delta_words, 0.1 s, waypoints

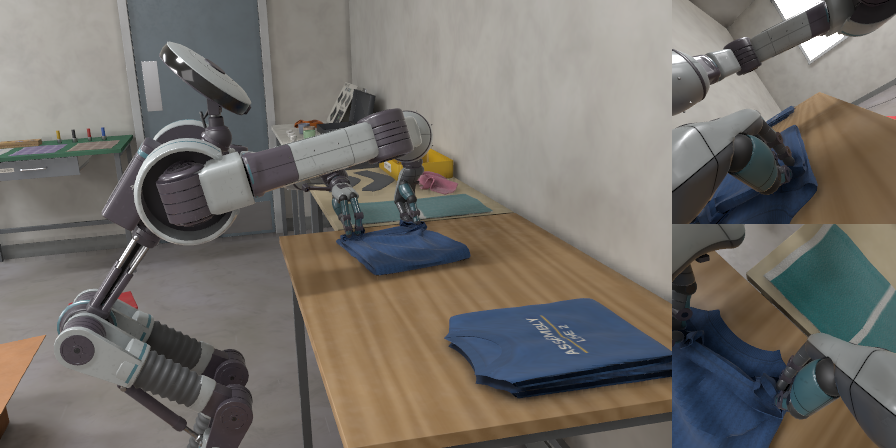R 212 568 1916, 22 75 -63, -25 67 70, 1, tips 22 47 153, 30 69 154, 6 68 154. L 17 567 1843, 16 87 -47, -29 50 81, 0, tips 21 -50 152, 33 -66 155, 6 -67 153. Base. Camera 608, -1 28 96, 100 5 0

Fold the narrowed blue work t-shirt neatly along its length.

R left 1 up 1 away 1 tipaway 0 open 31t500484501i500516501m500517500 L up 1 away 2 tipaway 0 open 30t500521501i496481500m500483502 B499500500
